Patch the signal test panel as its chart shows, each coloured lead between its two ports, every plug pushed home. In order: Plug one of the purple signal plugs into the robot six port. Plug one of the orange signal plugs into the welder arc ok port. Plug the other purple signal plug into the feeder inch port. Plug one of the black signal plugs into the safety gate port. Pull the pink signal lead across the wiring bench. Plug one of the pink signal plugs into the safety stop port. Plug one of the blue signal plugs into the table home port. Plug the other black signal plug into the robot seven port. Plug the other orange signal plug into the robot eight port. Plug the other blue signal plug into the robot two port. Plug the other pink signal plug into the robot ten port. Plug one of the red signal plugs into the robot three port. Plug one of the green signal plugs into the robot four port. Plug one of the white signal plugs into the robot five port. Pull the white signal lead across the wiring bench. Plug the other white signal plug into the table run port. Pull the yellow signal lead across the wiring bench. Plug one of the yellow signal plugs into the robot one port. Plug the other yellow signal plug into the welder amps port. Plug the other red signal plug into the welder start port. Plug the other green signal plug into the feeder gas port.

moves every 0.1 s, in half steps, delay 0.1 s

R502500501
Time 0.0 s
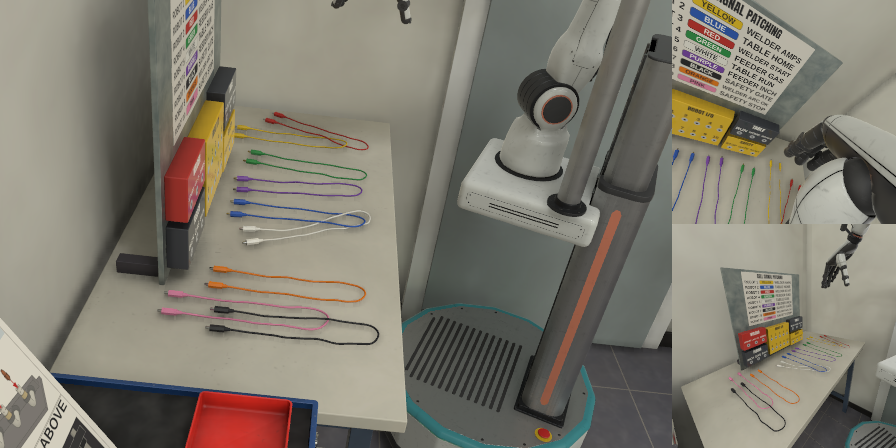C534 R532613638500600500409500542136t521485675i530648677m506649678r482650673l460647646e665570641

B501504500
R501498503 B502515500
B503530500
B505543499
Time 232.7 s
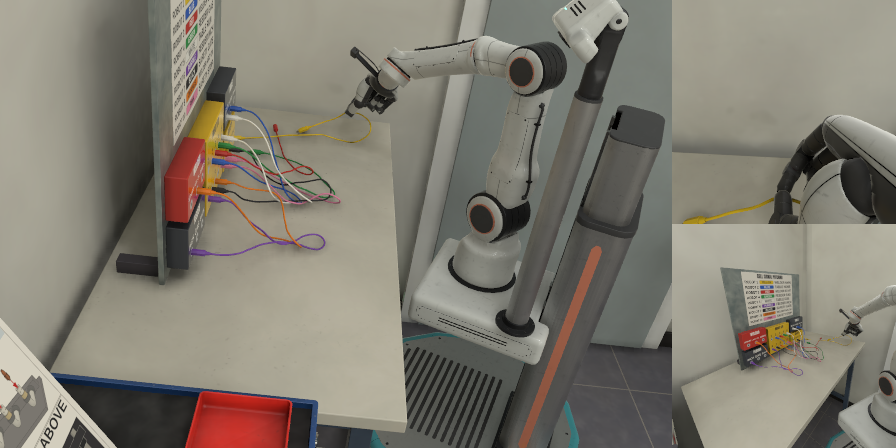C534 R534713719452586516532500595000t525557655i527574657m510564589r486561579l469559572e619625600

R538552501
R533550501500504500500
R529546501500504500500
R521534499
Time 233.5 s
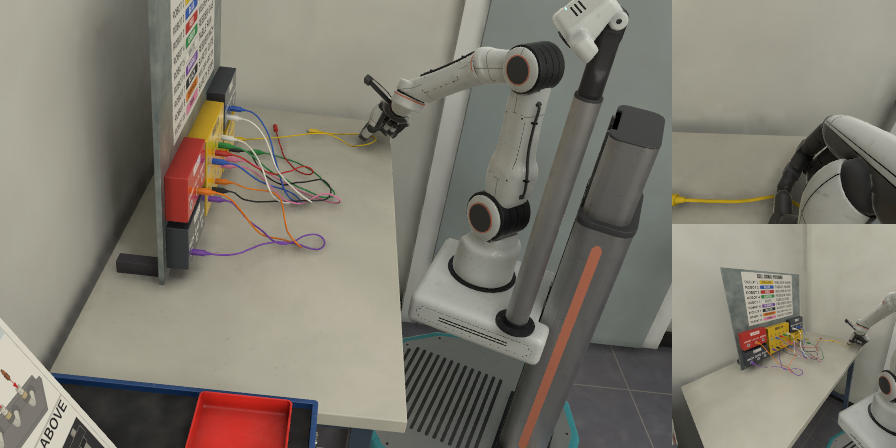C534 R545730719453587518535500594000t525557655i527574657m510564589r486561579l469559572e618625602

R500498500
hold
hold
hold
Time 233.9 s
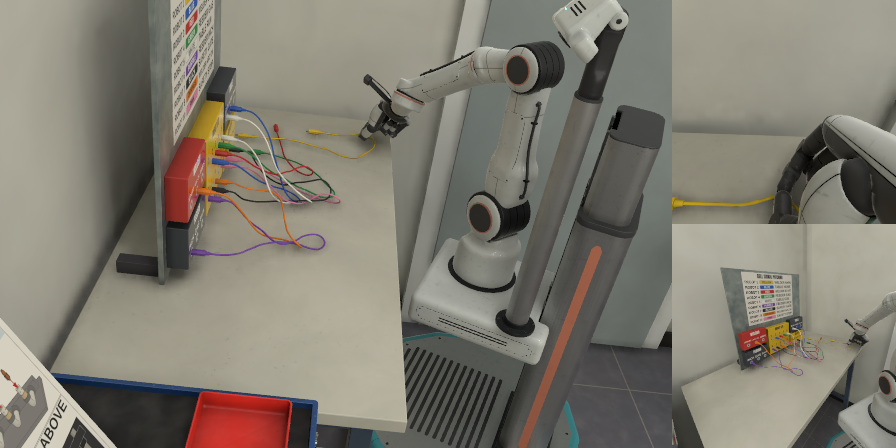C534 R545730719453587518535500594000t525556655i527574657m510564589r486561579l469559572e618625602

hold
Rt500502499i500499498m499499504r500499502l501499502
Rt499495499i498507499m499499508r500499506l500499505
Rt499490500i498513499m499499514r500495510l501497509
Rt499490500i498512500m500499511r500497510l501498506
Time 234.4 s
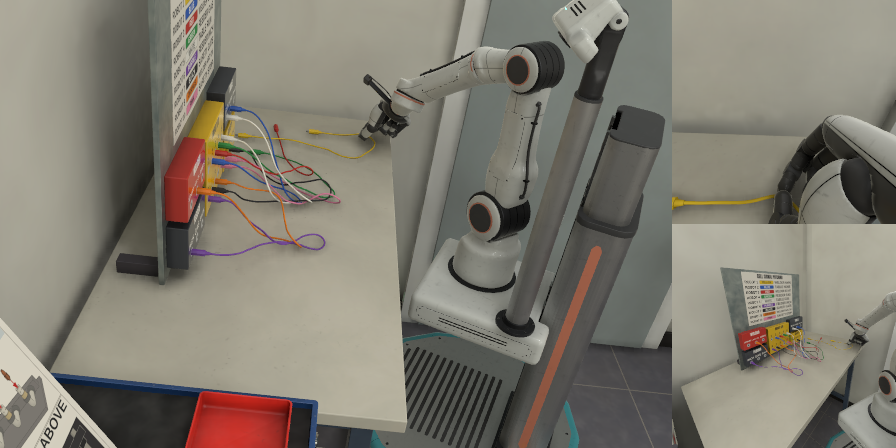C534 R545730719453587518535500594000t525556654i527576656m509563593r486560582l469558575e618625602

Rm500500507l500499503
Rt500498500r500500503l500500502
Rr500501502l500500502
Rl501500502
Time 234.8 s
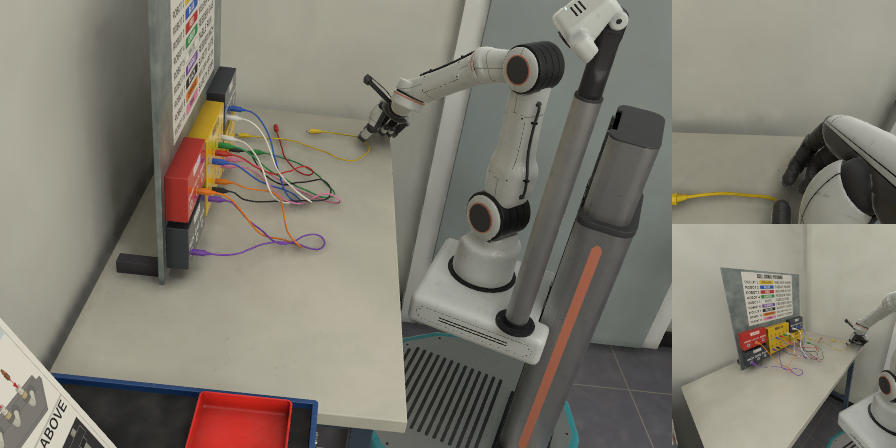C534 R545730719453587518535500594008t524546654i525588656m509562605r486557593l469556582e618625602

Rl501500502
Rl501499501
R500498500l500499501
R498496499
R488484497
R472470493
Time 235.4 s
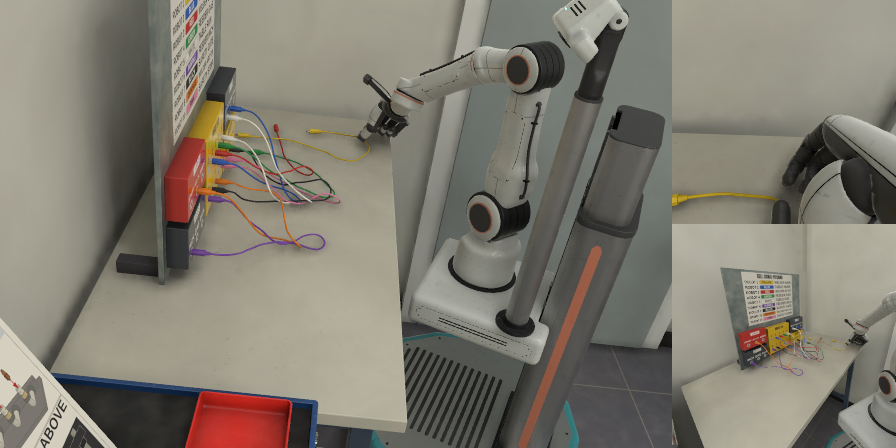C534 R545729719453587518535500594008t524546654i525588656m509562605r486557594l470555584e618625602

R449468486500496500500
R425474481500492500500
R409484478500490500500
R399488475500486500500
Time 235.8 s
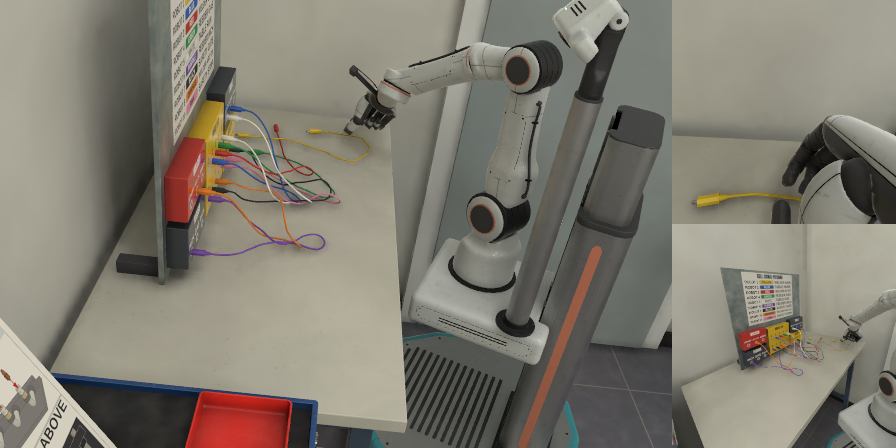C534 R532723716453587516532499595008t524546654i525588656m509562605r486557594l469555584e617625602

R399490475500486500500
R401490474499486502500
R398488472499486502500
R397488474499486502500
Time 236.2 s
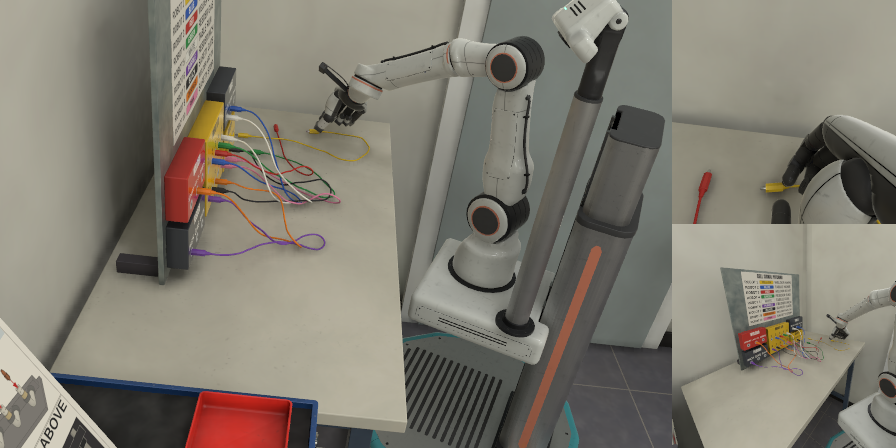C534 R509721710452587511522500597008t524546654i525588656m509562605r486557594l469555584e610626608

R400490476499486502500
R400490476499488502500
R397490474501486503500
R401494474501486503500
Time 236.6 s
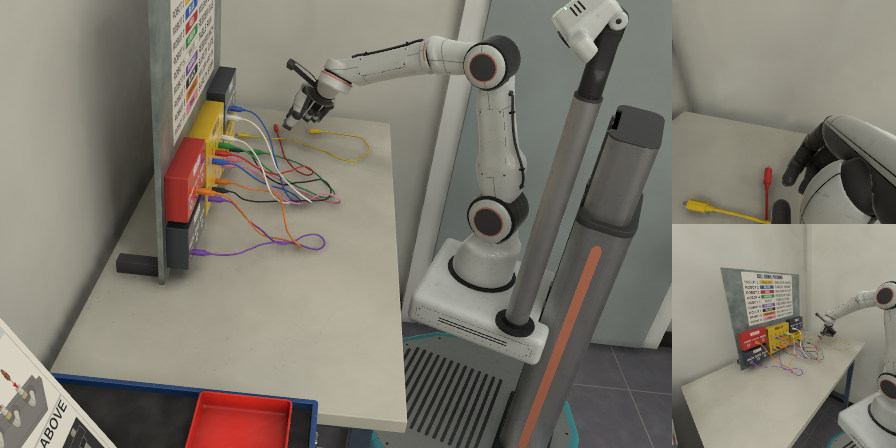C534 R486719705452587506513500599008t524546654i525588656m509562605r486557594l469555584e599628613

R412508479499490502500
R423522485499492502500
R448532492501494503500
R474532498
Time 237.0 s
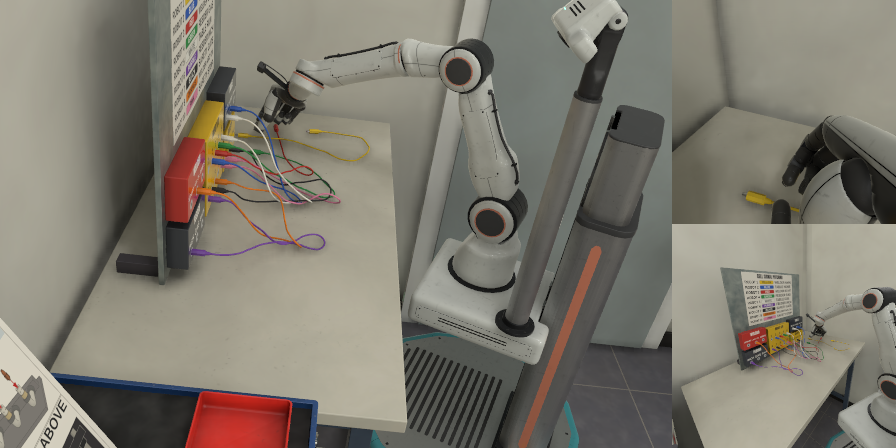C534 R467722700452588502506500600008t524546654i525588656m509562605r486557594l469555584e587633618

R491520500
hold
hold
hold
